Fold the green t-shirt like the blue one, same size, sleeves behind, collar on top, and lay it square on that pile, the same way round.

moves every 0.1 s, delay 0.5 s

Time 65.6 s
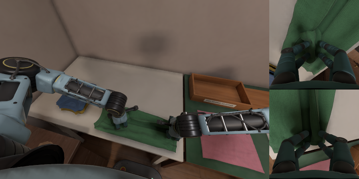C552 R550641300507596527526472593029t519477631i519522631m481523631r481477631e611551270 L483640311496599513530513405029t519523631i519478631m481478631r481523631e414560312 E514552

R499497494492500502500 L501498494497500499500t500503500r500504500
R499498495
L501499497
Ri500501500 Lm500499500
hold
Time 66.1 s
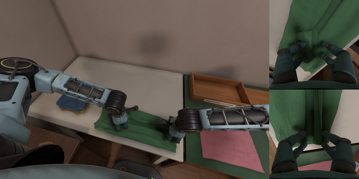C552 R549641297504599516527484595044t519470631i519530631m481530631r481470631e611549269 L484640309498600507530508405044t519530631i519470631m481470631r481529631e414560312 E514552

hold
hold
hold
hold
hold
hold
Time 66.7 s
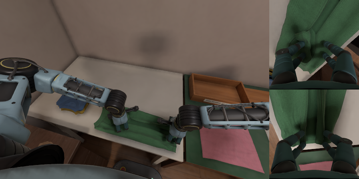C552 R549640296503599511527489596048t519468631i519532631m481532631r481468631e611549269 L484639308498600505530506405047t519532631i519468631m481468631r481532631e414560312 E514552

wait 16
R500499499499500500500t500502500i500498500m500498500r500502500 L501498497
Rt500506499i500491499m500492499r500508499 L501497494499500500500
R499498499t500516496i500476493m500476493r500524493 L502495491
R499497498498500500500t500526491i500462484m500462484r500538484 L503494489498500499500
R499495498498500501500t500526489i500463481m500463481r500537481 L503493488498500499500
R499494497497500501500t500492504i500513505m500513505r500487505 L503492488498500499500
R499494496m500519508r500481508 L503493490498500499500
L502495493
hold
hold
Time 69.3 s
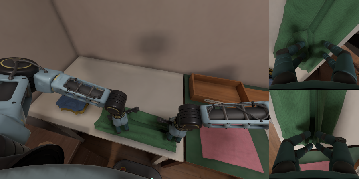C552 R549639295503600509527491596000t519491625i519501621m481505623r481495623e611548269 L485638305499600504530504405047t519532631i519468631m481468631r481532631e414560312 E514552

hold
hold
hold
R500498498t500495500i500505501m500504500r500496500 L500498499t500499500i500502500m500502500r500498500
R499496497 L500497498499500500500i500501500m500501500r500499500
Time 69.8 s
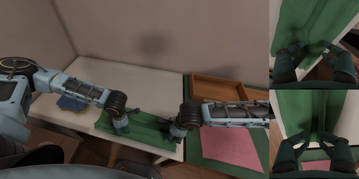C552 R549638295502600507527493596031t519476631i519523631m481524631r481476631e612548269 L486636302500600502530502405047t519532631i519468631m481468631r481532631e414560312 E514552

R499493496499500500500i500504500 L500496498
R499492496t500499500 L500495497
R499489496498500501500 L500494498
R499487496 L500493498499500500500
R499485496 L500492498
R499483496499500500500 L500492498
R501480497498500500500 L500491499
R504476497 L500490500
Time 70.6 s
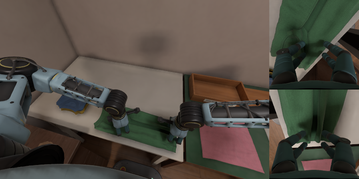C552 R549636294502600506527494596040t519472631i519528631m481528631r481472631e612547268 L486635302500600501530501405045t519531631i519469631m481469631r481531631e414559312 E514552

R511472496497500501500 L500488501
R520467494 L499487503
R529464491497500501500 L499487504
R535464490e522489456 L498487505
R539466489e522493451 L498488506
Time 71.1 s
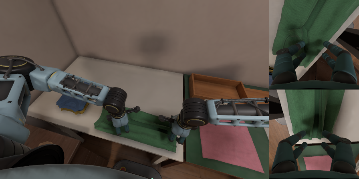C552 R548629293501600504527496596040t519472631i519528631m481528631r481472631e614544265 L486632301500600500530500405045t519531631i519469631m481469631r481531631e413558312 E514552

R542470490 L498489506
R545474490 L498490507
R549478491 L498492506
R552481491 L498493506
R553483491 L498494506
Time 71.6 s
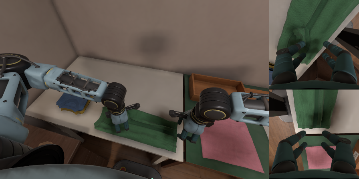C552 R558616290500600501527499596040t519472631i519528631m481528631r481472631e622539250 L486627303500600500530500405045t519531631i519469631m481469631r481531631e411555311 E514552

R553486492 L497494505
R552488493 L497495505
R548490494 L497496505
R543492495 L498497504
R529495496
